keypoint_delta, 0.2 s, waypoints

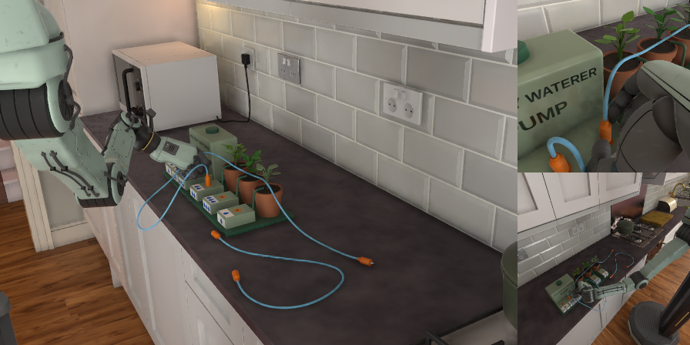R -228 658 1641, 25 81 52, 90 0 -43, 11, tips 22 35 129, 23 78 131, 8 53 89, -13 49 79. Base. Camera 711, -2 38 92, 100 6 0

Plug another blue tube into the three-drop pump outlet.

R500500500504500498496500502t500500500i499499500m500500500r500499500 B500500500
